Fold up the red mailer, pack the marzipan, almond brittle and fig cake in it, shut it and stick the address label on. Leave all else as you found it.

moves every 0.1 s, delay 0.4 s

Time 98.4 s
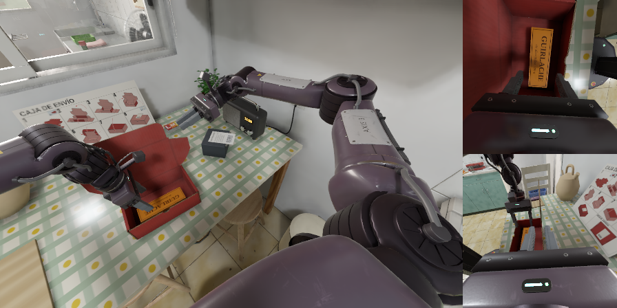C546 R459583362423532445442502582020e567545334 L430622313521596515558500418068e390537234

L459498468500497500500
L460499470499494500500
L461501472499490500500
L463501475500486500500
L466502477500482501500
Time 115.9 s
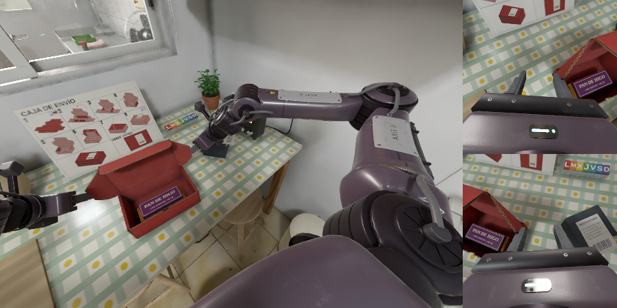C546 R469608362442575532548500587056e583547329 L396607310489575565599500516056e379545195

R486498496503466501500 L508498512502533503500e500496515
R486496497504467501500 L508496512502534503500
R486496496504467500500 L509496511502534503500
R487496494504467500500 L510496510501533504500
R488496492504467500500 L511495509501533504500
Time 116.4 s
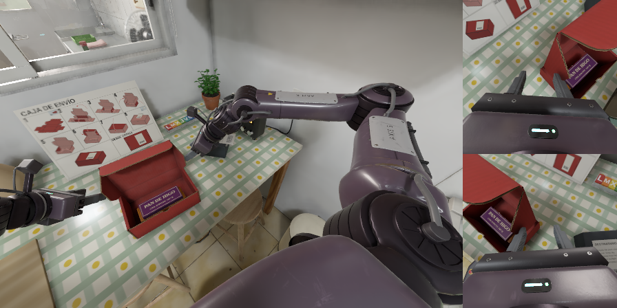C546 R462608356433574506505497600056e579545330 L403608315517574565596503471056e379545197

R489496490505467499500 L513496507501533504500
R489497489505467499500 L513497506501533505500e516480549
R491497489505469499500 L513497505501531505500
R499497486503481499500 L513497496500519503500
R509499481 L514499485
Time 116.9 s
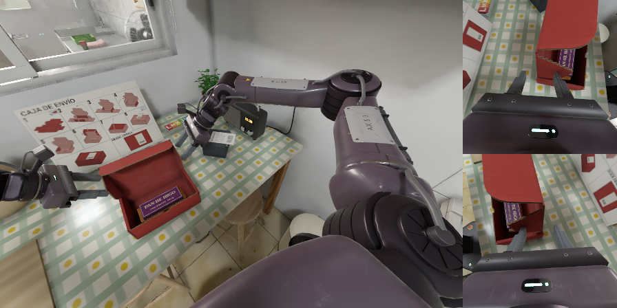C546 R456607354439574473449490586057e565542335 L408606320546575548563510423057e381542211

R515500479 L515500479
R515500479e517501499 L515500479
R513503481500500500500e515501499 L513503481
R512507482500500500538e514503499 L512507482500500500538
R512509483 L511509483
